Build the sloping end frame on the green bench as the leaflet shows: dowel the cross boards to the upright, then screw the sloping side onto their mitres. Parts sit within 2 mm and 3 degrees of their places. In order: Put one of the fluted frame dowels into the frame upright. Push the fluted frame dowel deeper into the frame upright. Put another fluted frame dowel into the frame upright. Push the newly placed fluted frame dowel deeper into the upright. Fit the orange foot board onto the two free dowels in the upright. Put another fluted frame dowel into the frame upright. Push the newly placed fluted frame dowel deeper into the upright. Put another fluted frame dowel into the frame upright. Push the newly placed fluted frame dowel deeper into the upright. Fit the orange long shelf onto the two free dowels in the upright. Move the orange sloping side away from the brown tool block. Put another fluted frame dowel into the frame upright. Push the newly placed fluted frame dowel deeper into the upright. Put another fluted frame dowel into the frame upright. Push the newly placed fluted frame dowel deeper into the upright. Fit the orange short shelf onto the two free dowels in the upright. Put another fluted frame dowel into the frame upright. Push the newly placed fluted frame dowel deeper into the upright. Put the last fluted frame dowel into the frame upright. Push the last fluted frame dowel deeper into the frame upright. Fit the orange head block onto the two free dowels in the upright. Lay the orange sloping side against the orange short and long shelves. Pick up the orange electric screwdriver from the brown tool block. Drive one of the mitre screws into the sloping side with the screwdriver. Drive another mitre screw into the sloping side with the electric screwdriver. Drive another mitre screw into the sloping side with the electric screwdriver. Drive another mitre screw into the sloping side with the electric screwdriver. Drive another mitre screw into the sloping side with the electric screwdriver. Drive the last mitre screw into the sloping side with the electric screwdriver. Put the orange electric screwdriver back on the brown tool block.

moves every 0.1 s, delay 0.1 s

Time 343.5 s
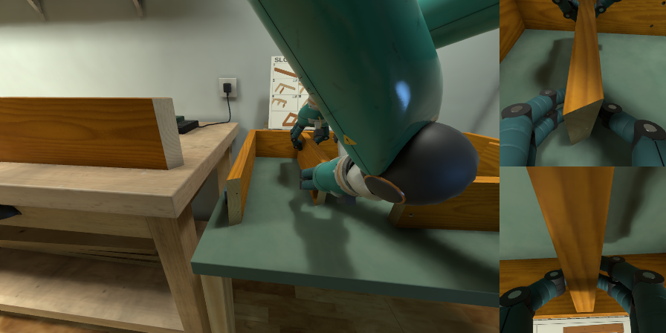C525 R545541378505587550400500510015t500484644i512516645m488516646e584468292 L540549332508557581600500490017t500517645i512482646m488483647e485460283 E500525

Lt500474486i500522490m500523490
Lt500466479i500528486m500530485
Lt500467480i500527487m500528486
Li500527487m500528486
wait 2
R500500505 L500499503
R501500508 L501499506
R501500512 L501499510
R502500515 L501500513
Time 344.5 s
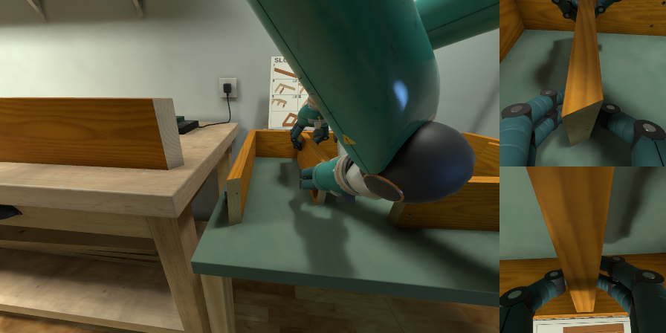C525 R545541379505587550400500510015t500484644i512516645m488516646e584469292 L540549332508558581600500490015t500516644i512483646m488483646e485461283 E500525

R502500517 L501500515
R502500518 L501499517
R502500519 L501499518501500500500
R502500520 L501499518
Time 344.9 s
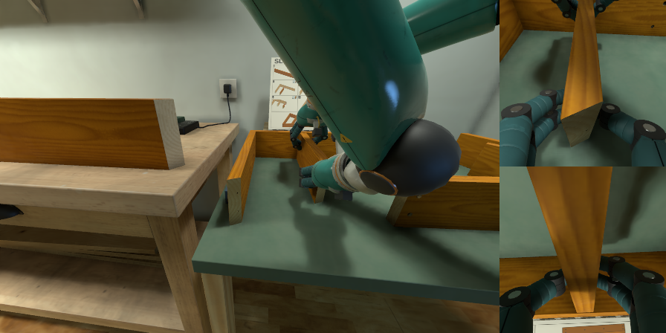C525 R546542382505587549400501510015t500484644i512516645m488516645e581470294 L541549335508558581599500490015t500515644i512483646m488483646e485462284 E500525

R502500518
L500499517
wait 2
R502500515 L500500518
R502500517
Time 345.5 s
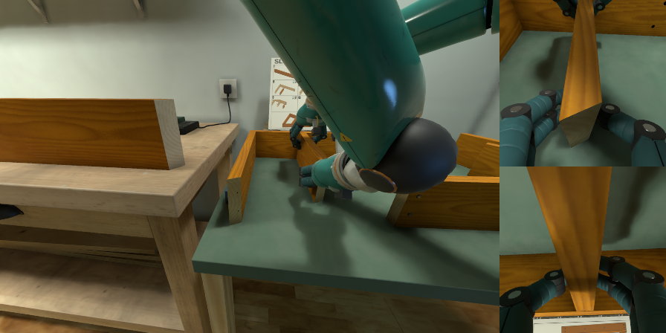C525 R546541383505587549400501510015t500484644i512516645m488516645e579471294 L541549335508558581599500490015t500515644i512483646m488483646e485462284 E500525

R502500518 L501499518
R502500517 L501499519
hold
R501500515 L500499518
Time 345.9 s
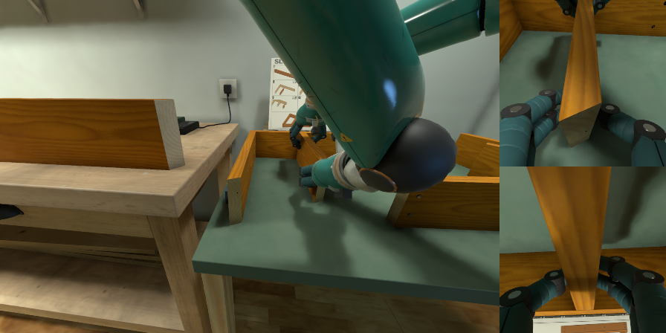C525 R546541385505587549400501510015t500484644i512516645m488516645e578472294 L541549336508558581600500490015t500515644i512482646m488483646e485462284 E500525

hold
hold
R502500516 L500499519
R502500517
R502500518
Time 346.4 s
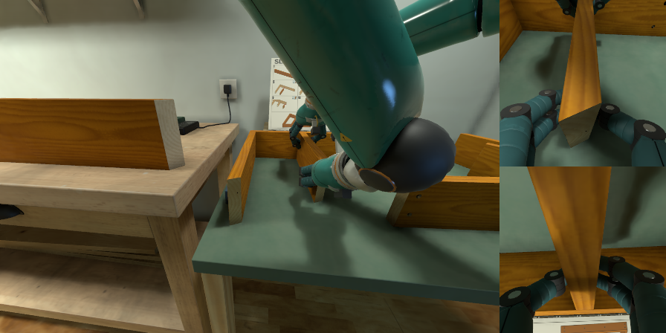C525 R546541385505587549400501510015t500484644i512516645m488516645e578472295 L541549336508558581599500490015t500515644i512482646m488483646e485462284 E500525

L500499519
hold
R501500515
hold
hold
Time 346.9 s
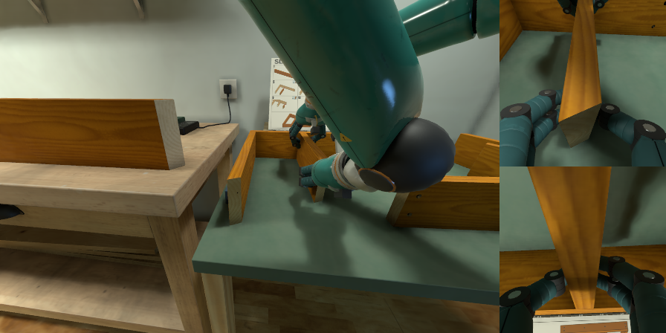C525 R546541386505587549400501510015t500484644i512516645m488516645e576472295 L541549336508558581599500490015t500515644i512482646m488483646e485462284 E500525

R501500507 L500499509
R500500500t500525487i500480492m500480492 L500499501t500476487i500522491m500522491
R500500499t500509497i500493498m500493498 L500500500t500491497i500508498m500508498
Rt500499500i500501500m500501500 Lt500501500i500499500m500499500
